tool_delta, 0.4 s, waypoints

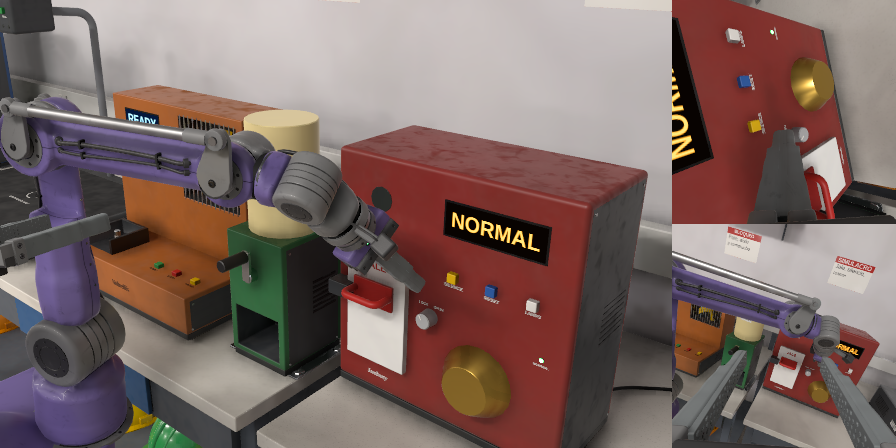R -272 267 677, 52 7 85, 85 -20 -49, 80. L 111 450 921, 61 71 36, -57 70 -43, 0. Camera 746, 0 37 93, 100 0 0

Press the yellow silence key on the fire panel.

R500500500 L504489523500500500500
